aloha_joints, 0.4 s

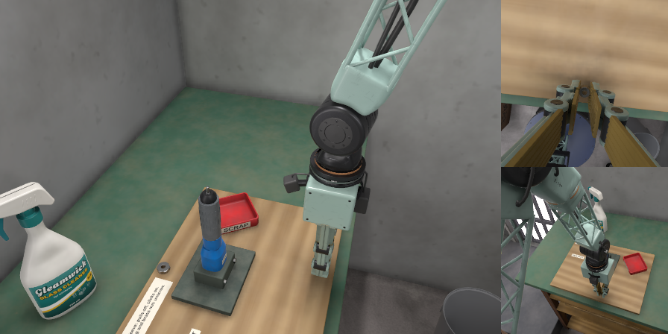R joints 9 33 131 0 17 -9, 589 -89 64, 0 0 -100, 0 -100 0, 14. Torso joints 148. Camera 555 454 727, 25 -74 -62, -95 -32 0
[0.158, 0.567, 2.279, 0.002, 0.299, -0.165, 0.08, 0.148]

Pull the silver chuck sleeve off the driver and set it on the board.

[0.157, 0.581, 2.283, -0.008, 0.277, -0.154, 0.00, 0.148]
